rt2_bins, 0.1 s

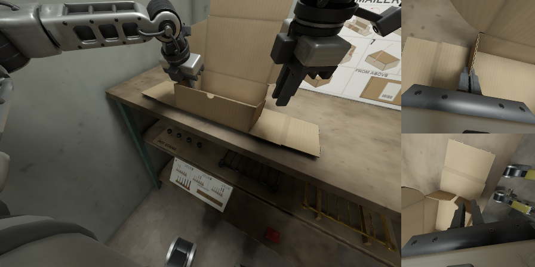R 432 -37 114, 12 2 -99, -93 -35 -12, 15. L 535 212 39, 42 -8 -91, -18 -98 0, 2. Base. Head 20 45. Camera 116 28 278, 67 24 -70, 34 -94 0

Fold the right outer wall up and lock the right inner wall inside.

0 123 124 128 125 123 152 237 130 128 131 130 139 128 255 128 128 128 128 128
